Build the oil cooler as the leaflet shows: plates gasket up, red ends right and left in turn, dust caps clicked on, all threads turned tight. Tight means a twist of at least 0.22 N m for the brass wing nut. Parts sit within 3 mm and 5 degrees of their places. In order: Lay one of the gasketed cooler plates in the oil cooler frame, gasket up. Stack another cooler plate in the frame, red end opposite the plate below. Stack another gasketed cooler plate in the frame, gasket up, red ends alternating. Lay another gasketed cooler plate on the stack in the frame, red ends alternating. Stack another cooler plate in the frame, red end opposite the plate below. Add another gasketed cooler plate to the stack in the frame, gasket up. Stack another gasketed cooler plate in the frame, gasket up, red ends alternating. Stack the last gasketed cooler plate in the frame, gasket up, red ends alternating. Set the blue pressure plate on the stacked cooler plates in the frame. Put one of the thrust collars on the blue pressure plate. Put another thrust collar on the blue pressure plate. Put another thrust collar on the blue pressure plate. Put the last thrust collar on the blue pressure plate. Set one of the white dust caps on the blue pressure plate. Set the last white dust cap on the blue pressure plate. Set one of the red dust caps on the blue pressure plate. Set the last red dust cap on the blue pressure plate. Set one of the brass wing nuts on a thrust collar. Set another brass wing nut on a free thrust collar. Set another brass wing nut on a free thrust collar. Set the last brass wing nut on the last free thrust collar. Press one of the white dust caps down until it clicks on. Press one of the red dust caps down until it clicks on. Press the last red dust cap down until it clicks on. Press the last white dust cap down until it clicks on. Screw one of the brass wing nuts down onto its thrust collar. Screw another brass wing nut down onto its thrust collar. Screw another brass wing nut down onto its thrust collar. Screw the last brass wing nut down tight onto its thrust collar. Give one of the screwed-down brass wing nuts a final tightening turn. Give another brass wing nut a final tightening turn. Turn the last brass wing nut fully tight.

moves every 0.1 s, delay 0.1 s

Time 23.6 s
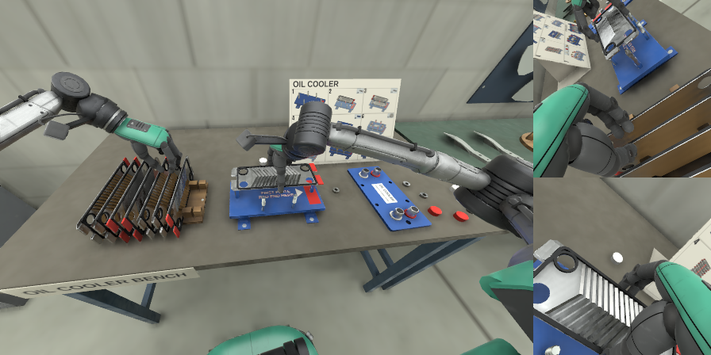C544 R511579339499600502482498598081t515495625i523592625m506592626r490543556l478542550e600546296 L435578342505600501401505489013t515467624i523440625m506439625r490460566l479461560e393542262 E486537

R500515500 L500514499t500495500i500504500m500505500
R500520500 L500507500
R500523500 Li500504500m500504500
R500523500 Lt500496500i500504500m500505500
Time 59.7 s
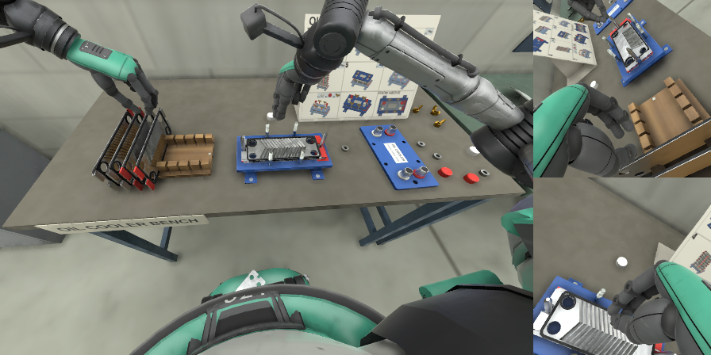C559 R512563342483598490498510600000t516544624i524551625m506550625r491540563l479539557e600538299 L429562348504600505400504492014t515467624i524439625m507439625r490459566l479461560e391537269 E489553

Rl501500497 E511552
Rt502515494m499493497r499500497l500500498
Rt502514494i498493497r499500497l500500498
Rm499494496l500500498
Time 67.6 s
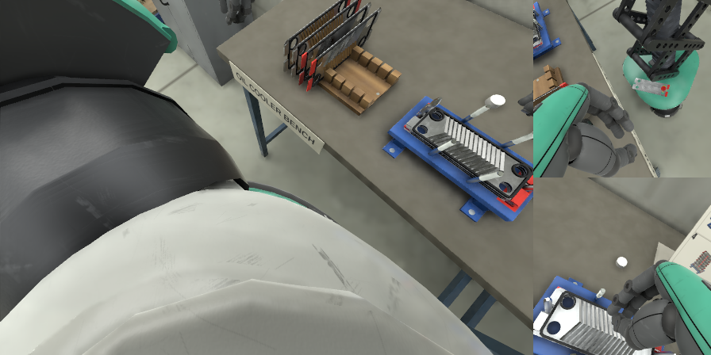C572 R594560296482598508578510562000t515544621i524551625m504550625r490542560l478541555e614536201 L476558364465593503441475577014t515467624i524439625m507439625r490459566l479461560e417524336 E542568

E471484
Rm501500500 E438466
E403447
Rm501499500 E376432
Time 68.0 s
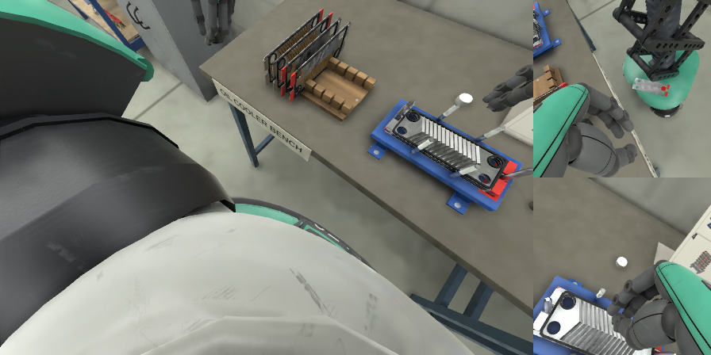C567 R581561311481598504564510576000t515544621i524551625m505550625r490542560l478541555e619536221 L451559354465593496427475564014t515467624i524439625m507439625r490459566l479461560e399525314 E530562

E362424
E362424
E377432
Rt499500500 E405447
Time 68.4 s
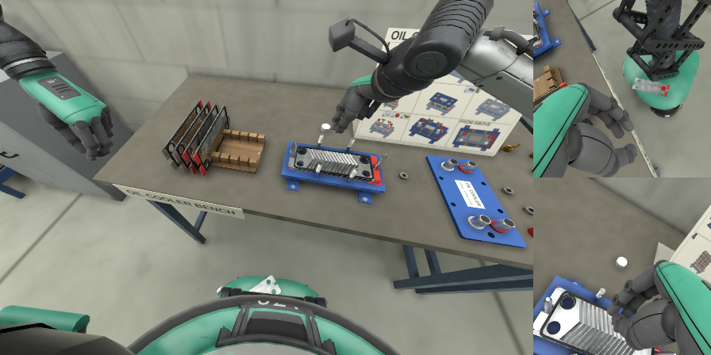C550 R528565336482598493513510599000t515543622i524551625m506550625r490542560l478541555e608541281 L396563303473593477404475515014t515467624i524439625m507439625r490459566l479461560e373529241 E498544

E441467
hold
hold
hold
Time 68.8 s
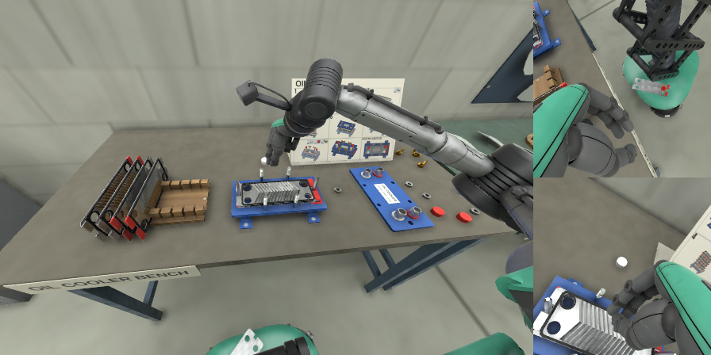C544 R506567338483598489493510599000t515543622i524551625m506550625r490542560l478541555e596543300 L384565278478593472403475495014t515467624i524439625m507439625r490459566l479461560e374531214 E486537

hold
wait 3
B495500500
B486500500
B475500500
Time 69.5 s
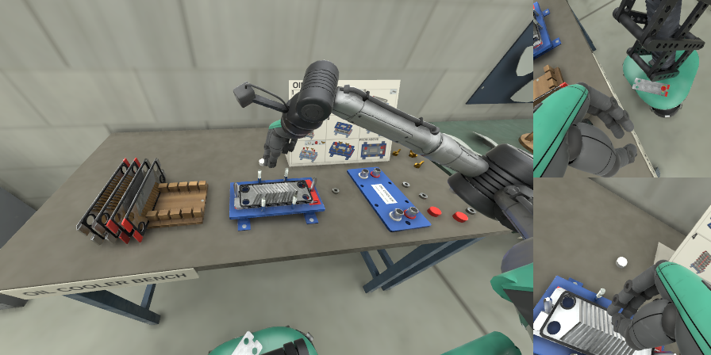C544 R506567338484598489492510599000t515543622i524551625m506550625r490542560l478541555e596543298 L383566278478593472403475495014t515467624i524439625m507439625r490459566l479461560e374531211 E486537

B466500500
B457500500
B449500500
B442500500
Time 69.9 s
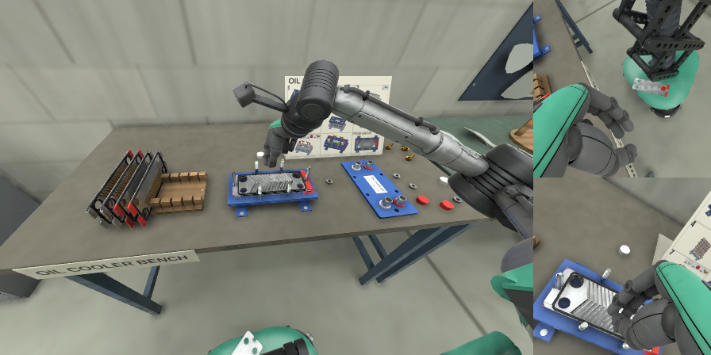C544 R506567338484598489492510599000t515543622i524551625m506550625r490542560l478541555e597543297 L383565278478593472403475495014t515467624i524439625m507439625r490459566l479461560e375531210 E486537

B437500500
B433500501
B430500501
B429500500
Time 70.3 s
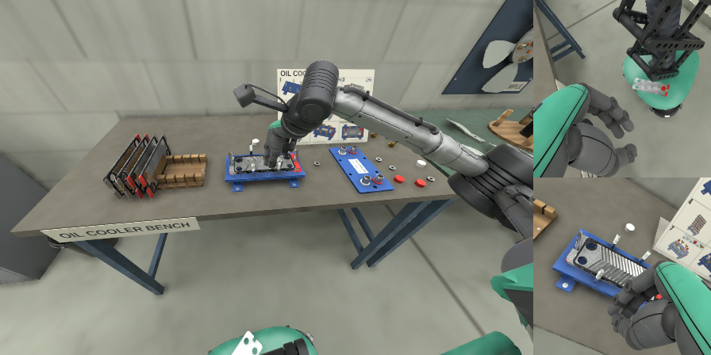C544 R506567338484598489492510599000t515543622i524551625m506550625r490542560l478541555e597543296 L383565278478593472403475495014t515467624i524439625m507439625r490459566l479461560e375531209 E486537

B430500500
B432500500
B436500500
B441500500
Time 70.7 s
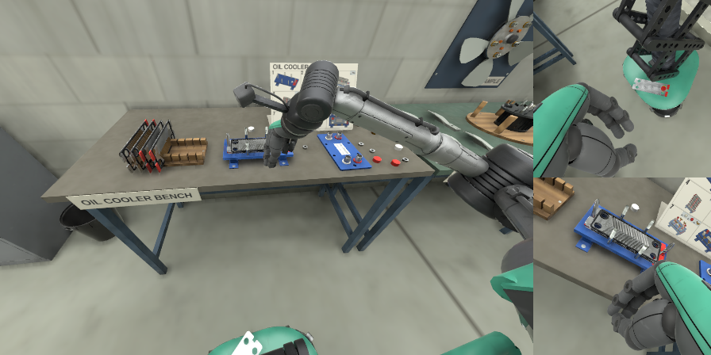C543 R506567338483598489492510599000t515543622i524551625m506550625r490542560l478541555e596543297 L383565278478593472403475495014t515467624i524439625m507439625r490459566l479461560e375531210 E486537

B447500501
L500500502 B455500500
B464500500
B473500500
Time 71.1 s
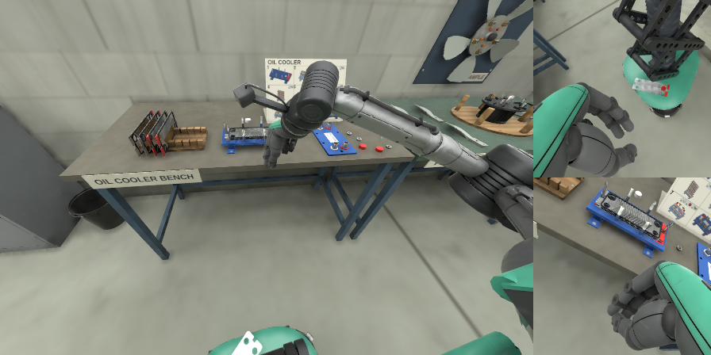C543 R506567338483598489492509599000t515543622i524551625m506550625r490542560l478541555e596543299 L383565278478594473403475495014t515467624i524439625m507439625r490459566l479461560e374531213 E486537

B482500500
hold
hold
hold
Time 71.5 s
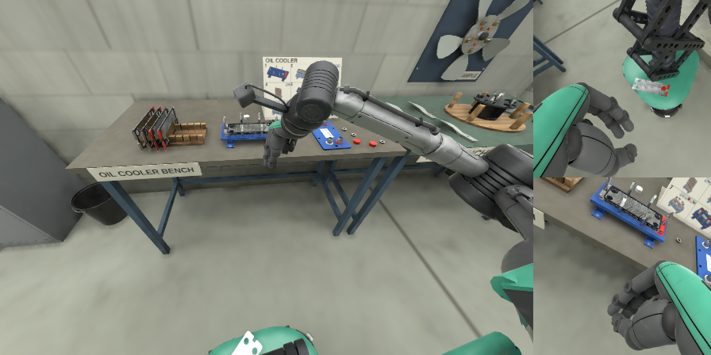C543 R506567338483598489492509599000t515543622i524551625m506550625r490542560l478541555e596543301 L383565278478594473403475495014t515467624i524439625m507439625r490459566l479461560e374531214 E486537

hold
hold
hold
R500501499 L500501499
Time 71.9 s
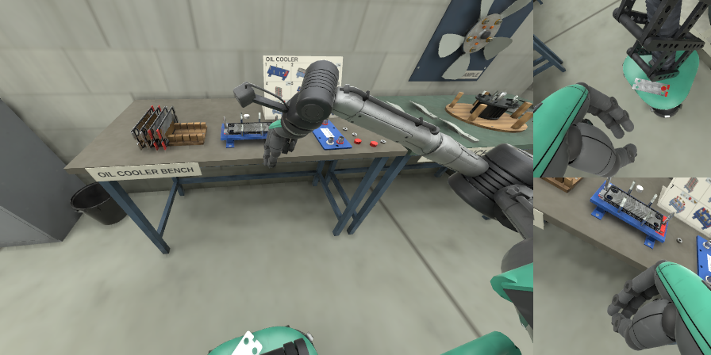C544 R506567338484598489492510599000t515543622i524551625m506550625r490542560l478541555e596543300 L383565278478593472403475495014t515467624i524439625m507439625r490459566l479461560e374531213 E486537

R500508501e497515501 L500507501e500509501
R500515501e495528503 L500514501e499517502
R500522501499500500500e495535505 L500521501499500500500e499524503
R500525501e495537505 L499524501e498525502
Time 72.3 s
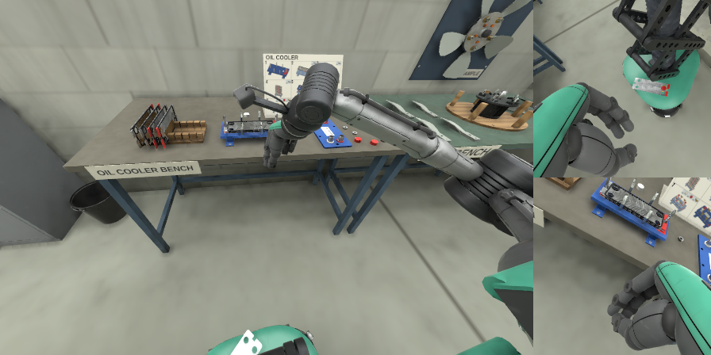C544 R506568336483598489492510599000t515543622i524551625m506550625r490542560l478541555e595548299 L384566277478593472403475495014t515467624i524439625m507439625r490459566l479461560e374533212 E486537

R500527501e496538505 L500528501e498524501
R500526500500500500500e496536506 L500526500e498523500
R500525500e496535507 L500524500e498523500
R500523500e495534507 L500522500499500499500e498523501
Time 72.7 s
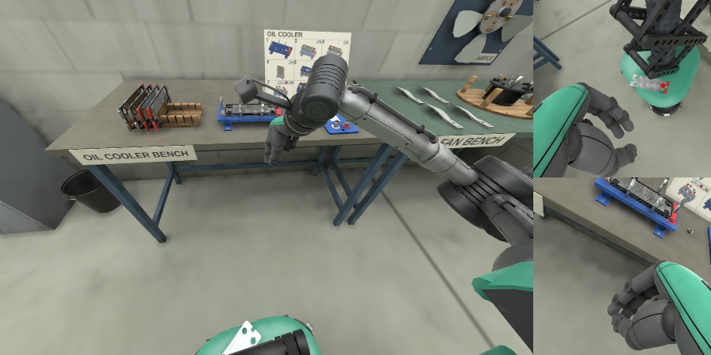C547 R508568332484598488493511599000t515543622i524551625m506550625r490542560l478541555e595552296 L385565272477593472403475495014t515467624i524439625m507439625r490459566l479461560e374532208 E486537

R500522500e495533507 L500522500e499521501
R500521500e495531507 L500521500500500500500e499519499
R500521500e495531508 L500521500e499518499
R500520500e495531509 L500520499e499518499
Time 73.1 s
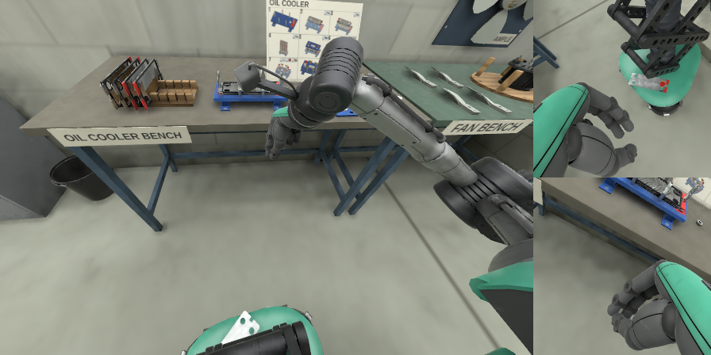C550 R509565327484598488493511599000t515543622i524551625m506550625r490542560l478541555e595554294 L386563268478593471403476496014t515467624i524439625m507439625r490459566l479461560e375528203 E486537

R500520500e494532509 L500520499e499517499
R500520499e494533509 L500520500e500515499
R501519499e493533510 L500520500e500514499
R501519499e492534511 L500519499e501513498
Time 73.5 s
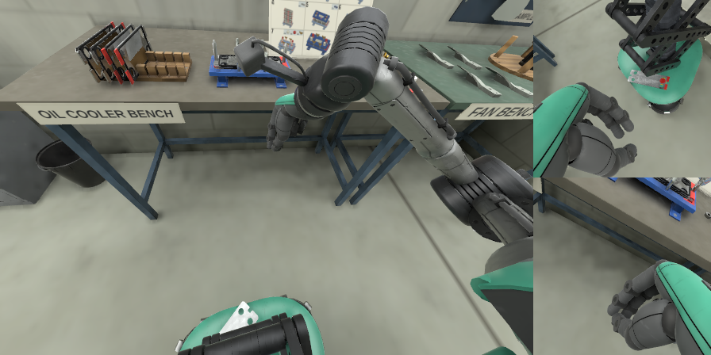C554 R511561321483598488493511599000t515543622i524551625m506550625r490542560l478541555e594555292 L388559263477593471403475496014t515467624i524439625m507439625r490459566l479461560e376522198 E486537

R500516499e489534513 L500516499e502512497
R500510499e488529513 L501510499501500500500e502509497
R500502499501500500500e491517508
Re495506502 L500499498
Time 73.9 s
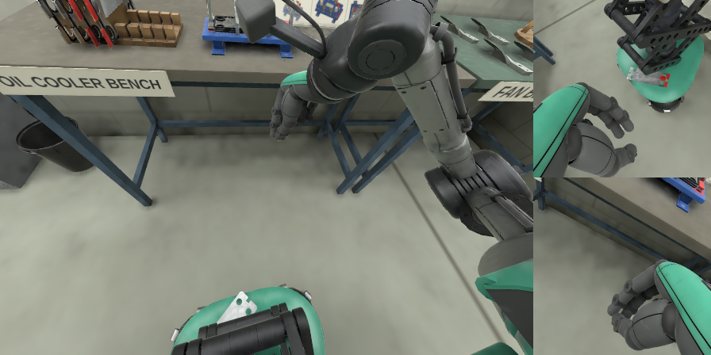C557 R513554315483598489494511599000t515543622i524551625m506550625r490542560l478541555e591554290 L389552257477593473403475497014t515467624i524439625m507439625r490459566l479461560e378513192 E486537

hold
hold
hold
L508523509504488499500
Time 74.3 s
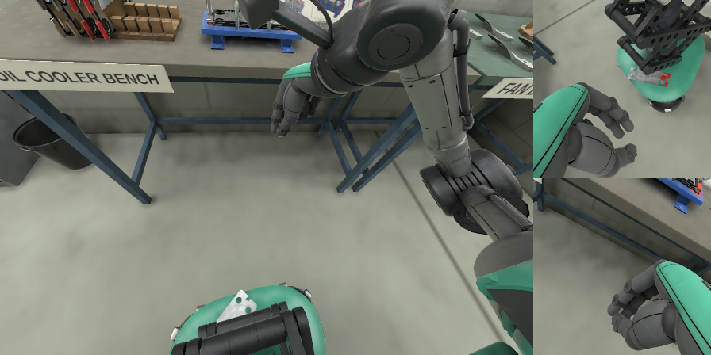C557 R512554315483598490494510599000t515543622i524551625m506550625r490542560l478541555e591554290 L389552257477593473403475497014t515467624i524439625m507439625r490459566l479461560e378512192 E486537

L516544515508476499500
L519554517510471499500
L519554518510471499500
L519555519510471499500
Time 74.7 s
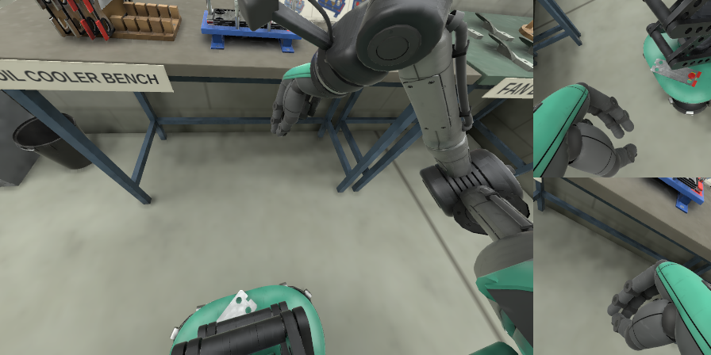C557 R512554315483598489494510599000t515543622i524551625m506550625r490542560l478541555e591554290 L396569263486596477409478464014t515467624i524439625m507439625r490459566l479461560e380507187 E486537

L520555518511471499500
Rm500500499 L521554517511471499500
L521553515509472499500
Ri499498500 L522550512506474499500
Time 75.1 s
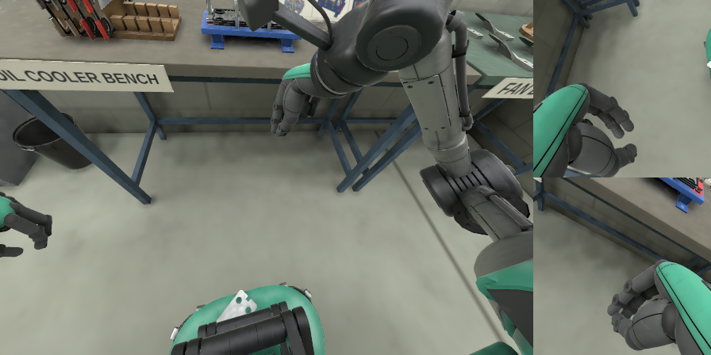C557 R512554315483598489494510599000t515543622i524551625m506550625r490542560l478541555e591554290 L404592271496599486432487428014t515467624i524439625m507439625r490459566l479461560e380507188 E486537

L523547509503476500500t500501500m500499500
L525544506500478500500
L528542503497479499500
L530542501494478499500t500502500i500498500m500498500
